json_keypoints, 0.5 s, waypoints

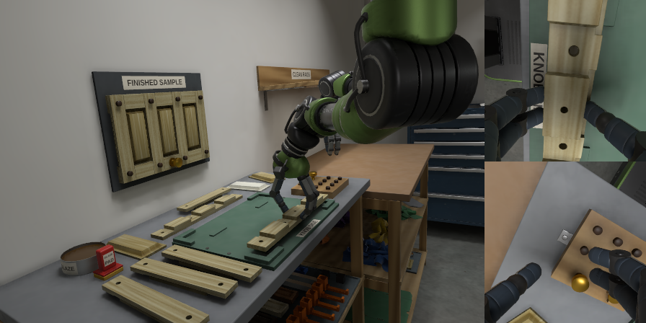R 391 -443 111, 0 0 -100, -57 82 0, 46, tips 0 -32 145, 12 31 147, -12 31 147. L 337 -12 38, -3 0 -100, 100 -1 -3, 32, tips 0 24 144, 12 -25 146, -12 -25 146. Base. Camera 3 678 320, 56 -81 -19, -83 -55 -9
{"right": {"points": [391.8, -443.3, 231.2, 410.0, -470.6, 111.1, 372.6, -416.0, 111.3], "thumb": [0.0, -32.3, 145.0], "index": [11.5, 31.0, 146.5], "middle": [-11.5, 31.0, 146.5]}, "left": {"points": [340.6, -12.3, 157.6, 362.7, -12.7, 36.8, 310.9, -12.3, 38.5], "thumb": [0.0, 23.8, 144.0], "index": [11.5, -25.1, 146.3], "middle": [-11.5, -25.1, 146.3]}, "base": [0.0, 0.0, 0.000]}

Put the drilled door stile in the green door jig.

{"right": {"points": [391.9, -443.1, 231.2, 410.3, -470.6, 111.2, 372.6, -415.7, 111.3], "thumb": [0.0, -32.5, 145.1], "index": [11.5, 31.4, 146.6], "middle": [-11.5, 31.4, 146.6]}, "left": {"points": [346.7, -13.2, 148.0, 360.3, -12.1, 27.3, 323.1, -11.9, 28.9], "thumb": [0.0, -9.9, 127.1], "index": [11.5, 4.7, 134.4], "middle": [-11.5, 4.7, 134.4]}, "base": [0.0, 0.1, 0.000]}
